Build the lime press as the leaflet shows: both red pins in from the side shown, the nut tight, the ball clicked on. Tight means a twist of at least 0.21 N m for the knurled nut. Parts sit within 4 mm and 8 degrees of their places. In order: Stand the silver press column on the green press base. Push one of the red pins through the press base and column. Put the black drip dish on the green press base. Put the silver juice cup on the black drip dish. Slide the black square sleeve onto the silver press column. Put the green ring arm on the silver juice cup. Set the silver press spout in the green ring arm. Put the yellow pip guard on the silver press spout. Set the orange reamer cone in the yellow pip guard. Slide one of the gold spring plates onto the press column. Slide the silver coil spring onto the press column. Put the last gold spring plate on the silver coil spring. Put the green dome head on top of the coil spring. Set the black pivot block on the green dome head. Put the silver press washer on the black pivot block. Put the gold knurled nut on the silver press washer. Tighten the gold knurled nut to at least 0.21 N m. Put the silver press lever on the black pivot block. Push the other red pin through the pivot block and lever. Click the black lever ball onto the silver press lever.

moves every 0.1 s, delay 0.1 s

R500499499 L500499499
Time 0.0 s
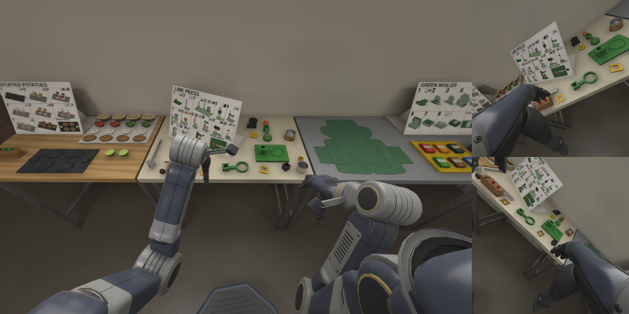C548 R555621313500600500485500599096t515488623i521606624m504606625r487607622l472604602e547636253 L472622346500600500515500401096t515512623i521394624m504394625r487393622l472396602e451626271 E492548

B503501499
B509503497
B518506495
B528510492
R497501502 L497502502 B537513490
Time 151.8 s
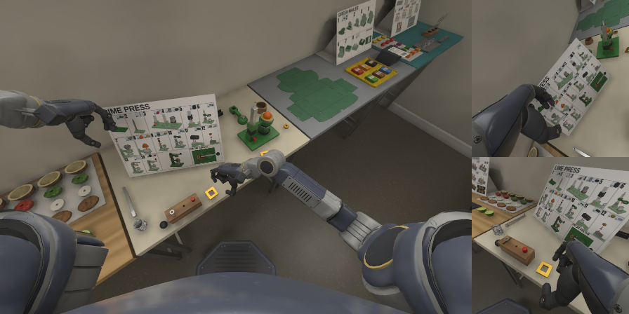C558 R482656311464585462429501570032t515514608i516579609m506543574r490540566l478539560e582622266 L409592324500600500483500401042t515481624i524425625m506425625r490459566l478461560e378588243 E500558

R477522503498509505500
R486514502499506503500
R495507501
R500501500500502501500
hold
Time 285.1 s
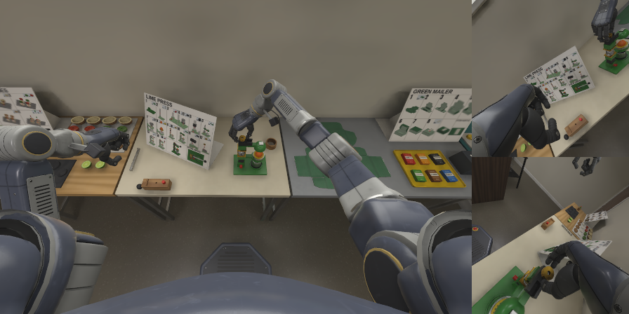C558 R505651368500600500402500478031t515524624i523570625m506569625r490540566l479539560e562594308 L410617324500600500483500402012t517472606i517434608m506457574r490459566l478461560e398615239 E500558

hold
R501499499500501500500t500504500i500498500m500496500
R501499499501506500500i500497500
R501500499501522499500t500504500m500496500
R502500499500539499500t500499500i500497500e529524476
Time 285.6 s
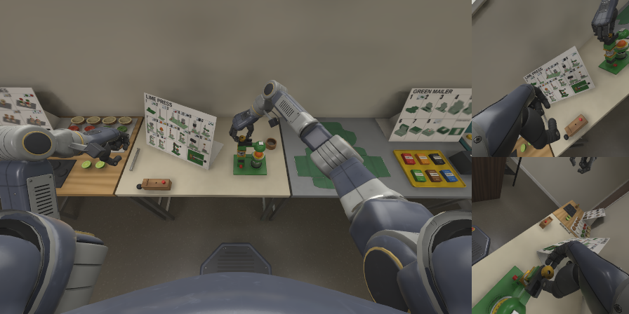C558 R505651368501600500401501486026t515526624i523568625m506566625r490540566l479539560e563596307 L410617324500600500483500402012t517472606i517434608m506457574r490459566l478461560e398614239 E500558

R502500498500547501500t501501500i500501501
R501499498501548501500t501510498i500497500m500496499r500500498l500500499e512531469
R500499499501548501500t502521494i499492498m500491497r500500497l500500497
R500499500500548500500t503526491i499488496m500488495l501500497
R500499500500548500500t503520494i499491497m500490496r500500497
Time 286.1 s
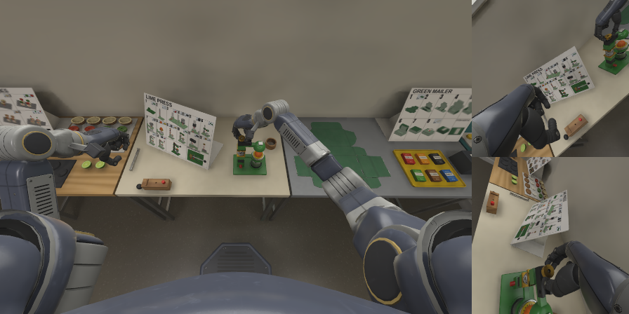C558 R505651369500600500426500567020t514530624i524566625m506564625r490540564l479539558e572611293 L409617324500600500483500402012t517472606i517434608m506457574r490459566l478461560e398615240 E500558

R500499500500549500500t503518495r500500497l501501497
R501499500500551500500t503514496i498493498m499493497
R501499500500552499500t503512497i499495499m499494498r500500497l500500498
R501499500500553499500t503511497i499496499m500496499r500500497l500500498e467493516
R502499501500554499500t503509497i499496499m500497499l500500498
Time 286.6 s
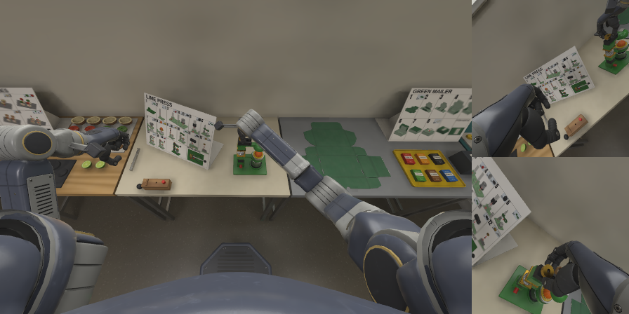C558 R506651369499600499510501599020t514529624i524565625m506562624r490540560l479540554e562617289 L409617324500600500483500402012t517472606i517434608m506457574r490459566l478461560e398614240 E500558

R502499501500554499500t503508498i499497499m500498499r500501498l500501498
R502499500500553499500i499499500m500499500
R502499500500552499500t503511498i500499500r500501499l500501499
R503499500499548499500t504513497i500498500m500498500r499501499l500501499
R503499500499543499500t505512497
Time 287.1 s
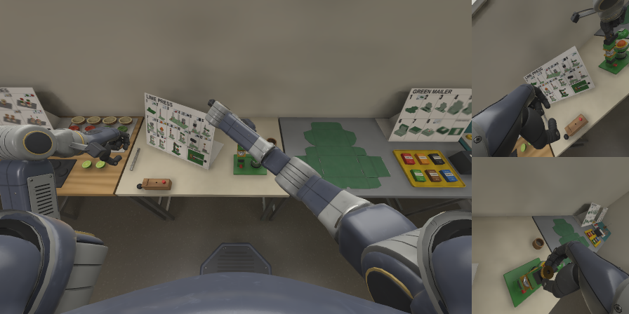C558 R506651369499600500588501547021t513527624i523564625m506562625r490541558l479541552e541607299 L410617324500600500483500402012t517472606i517434608m506457574r490459566l478461560e398614240 E500558

R502499499499529499500t505511498i500499500m500499500r500501499
Rt506510498i500501500r500501499
Rt506508499m500500499
Rt505507499r500501501l500500501
Rt504506499r500500501
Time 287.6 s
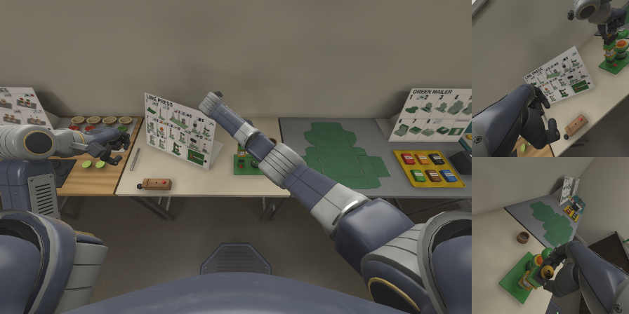C558 R506651369500600500599500515022t514527624i524565625m506562625r490542556l478541551e529598303 L410617324500600500483500402012t517472606i517434608m506457574r490459566l478461560e398614240 E500558

Rt501503499m500500501
R503499500500497500500t499500500i500501500r500500499l500500499
R503499501500483500500t500499500i500502500m500502500r500500499e517513498
R502500500499467500500t501498500i500504500m500503500
R501500498499456499500t501498500m500504500
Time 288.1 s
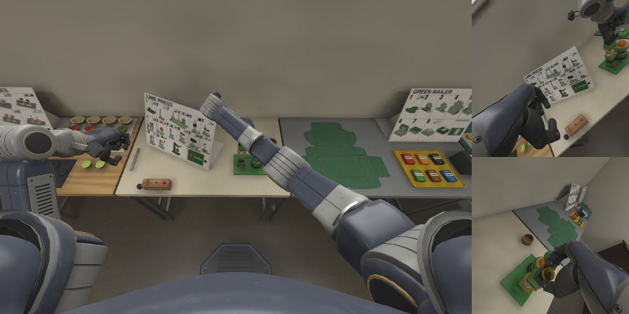C558 R507651369500600501595500532026t512524625i523566625m506564625r490542557l478541551e532600302 L410617324500600500483500402012t517472606i517434608m506457574r490459566l478461560e399614240 E500558

R501500498499451499500
R500499498499448500500t500499499e544523482
R500499498500447501500t500500499
R499500498500447501500
R499500499500447500500t501501500m500502500r500500503l500500501e535507486
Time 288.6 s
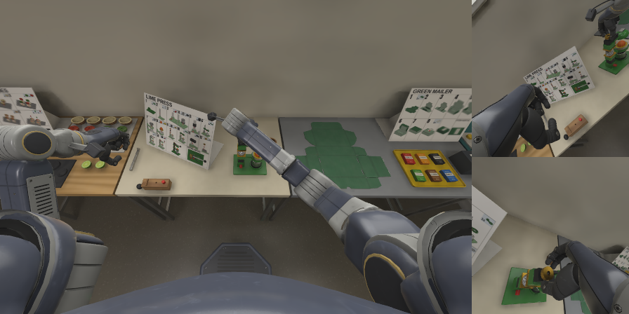C558 R506651369500600499529501596031t513522624i523569625m506567625r490542556l478541551e554614293 L410617324500600500483500402012t517472606i517434608m506457574r490459566l478461560e398614240 E500558

R500499499500448500500r500499504l501498505
R500499499500449501500r500497505l501499504
R500499499500450501500m501501500r500499505l501497504
R501499499500451501500t501501501r500500504l501498503
R501499499499451501500r500501503
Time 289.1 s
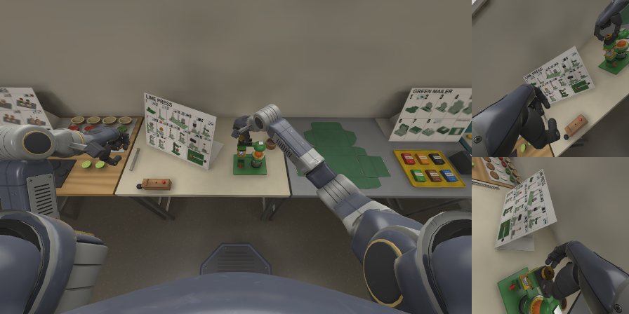C558 R505651369502600500438501579031t514523624i523569625m506570625r490540563l479539556e569614289 L409617324500600500483500402012t517472606i517434608m506457574r490459566l478461560e398614240 E500558

R501499499499452501500t501501500i500501500r500500502l500500502
R500499499499452501500r500500502
R500498499499453501500
R500497499500454501500l500501501
R500497498500466501500
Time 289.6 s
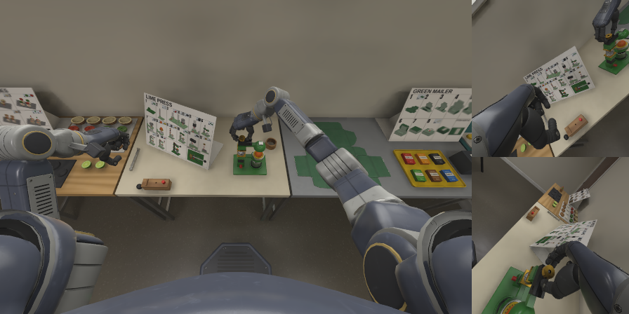C558 R505652369501600500400501501031t515524624i523570625m507570625r490540566l479538559e567602302 L409617324500600500483500402012t517472606i517434608m506457574r490459566l478461560e398614240 E500558

R499498498500484501500
hold
hold
hold
R502499499
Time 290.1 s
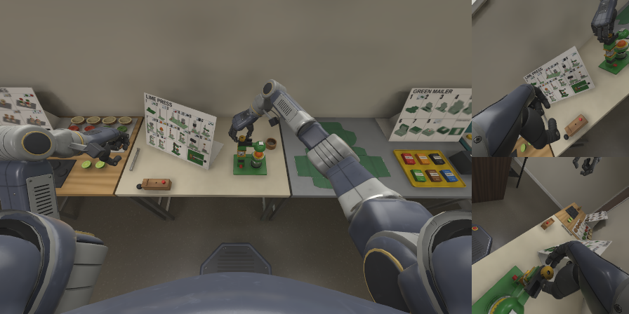C558 R505651368500600500402500478031t515524624i523570625m507570625r490540566l479539559e560595308 L409617324500600500483500402012t517472606i517434608m506457574r490459566l478461560e398614240 E500558

Rt500505500i500496500m500495500
R501499499500502500500
R501500499500507500500i500496500
R502500499500524500500t500503499i500501500m500499499e521516485
R502500498500540500500t501510497i500497499m499496498r500500498l500500498
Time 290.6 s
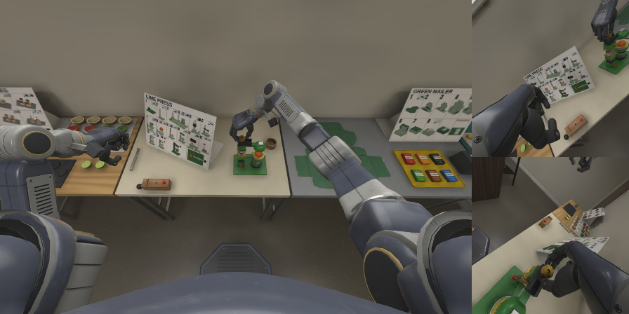C558 R505651369501600500401501487024t515527624i524566625m507565626r490540566l479539559e562596307 L410617324500600500483500402012t517472606i517434608m506457574r490459566l478461560e398614239 E500558

R501500498500547500500t501512497i499495499m499495498r500500497l501500497
R500499498500549501500t502514496i499492498m500494498e510532468
R500498499501550501500t503518495i498490498m500492497r500500497l501501497
R500498500501549500500t504519494i499490497m500491496r500500497
R500499500500549500500t504520494i498489497m499490497l500500498
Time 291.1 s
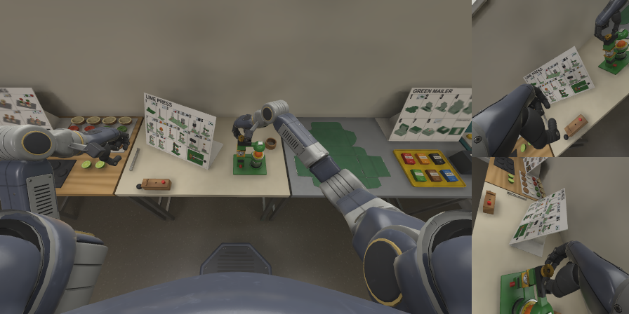C558 R506651369500600500428500569019t514530624i524566625m506562624r490540562l479540555e571612292 L409617324500600500483500402012t517472606i517434608m506457574r490459566l478461560e398614240 E500558

R499499500500550500500t504518495m500493498r500500497l500500498
R500499500500551499500t504515496i499492498m500496499l500500498
R500499500500552499500t504513497i499494499m500497499r499500497l500501498
R501499500501553499500t504510498i499496499m500499500r499501497l500501498
R501499501501554499500t504508498i499497499m501500500
